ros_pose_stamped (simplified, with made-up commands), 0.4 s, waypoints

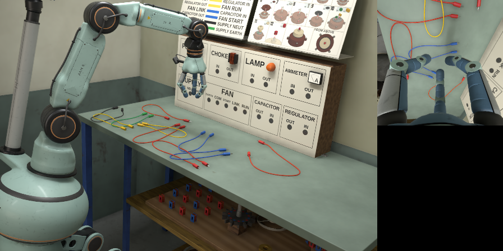R 463 -129 189, 9 4 -100, 93 -36 7, 30, tips 0 -29 147, 17 10 147, -17 10 147. Base. Camera -693 -1259 630, 67 66 -34, 72 -69 7
pose: {position: {x: 0.4630, y: -0.1294, z: 0.1890}, orientation: {x: 0.823, y: 0.565, z: 0.048, w: 0.007}}
gripper: {position: 0.0296}
thumb: {thumb_x: 0.0000, thumb_y: -0.0288, thumb_z: 0.1469}
index: {index_x: 0.0171, index_y: 0.0100, index_z: 0.1472}
middle: {middle_x: -0.0171, middle_y: 0.0099, middle_z: 0.1472}
base: {forward: 0.0000, left: 0.0000, turn_left: 0.000}

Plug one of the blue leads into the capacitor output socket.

pose: {position: {x: 0.4739, y: -0.1257, z: 0.1664}, orientation: {x: 0.942, y: 0.329, z: 0.066, w: 0.001}}
gripper: {position: 0.0153}
thumb: {thumb_x: 0.0000, thumb_y: -0.0175, thumb_z: 0.1469}
index: {index_x: 0.0150, index_y: 0.0093, index_z: 0.1470}
middle: {middle_x: -0.0151, middle_y: 0.0092, middle_z: 0.1470}
base: {forward: 0.0001, left: 0.0000, turn_left: 0.000}
